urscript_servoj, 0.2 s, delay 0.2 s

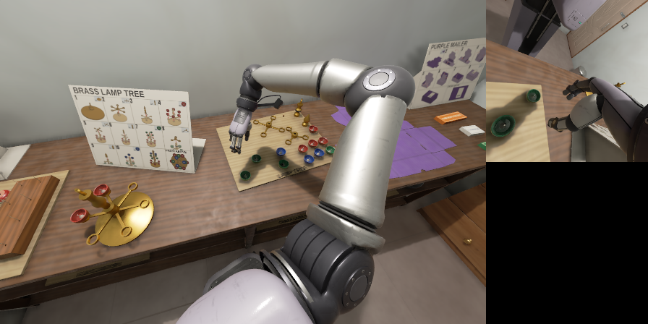R joints 141 48 26 89 -21 -84 -112, 433 -225 150, 0 0 -100, -50 86 0, 50, tips 13 7 105, 20 71 105, 5 70 105, -9 34 55. Torso joints 694. Base. Head -31 54. Camera 114 -39 557, 51 -30 -81, -51 -86 0
servoj([2.4585, 0.8451, 0.4496, 1.5490, -0.3616, -1.4599, -1.9464])
rq_move(95)
set_thumb([0.013, 0.007, 0.105])
set_index([0.020, 0.071, 0.105])
set_middle([0.005, 0.070, 0.105])
set_ring([-0.009, 0.034, 0.055])
set_torso([0.694])
set_base([0.000, 0.000, 0.0000])
set_head([-0.5382, 0.9411])

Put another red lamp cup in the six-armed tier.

servoj([2.5027, 1.0215, 0.3207, 1.4353, -0.5031, -1.6032, -2.1266])
rq_move(96)
set_base([0.000, 0.000, 0.0001])
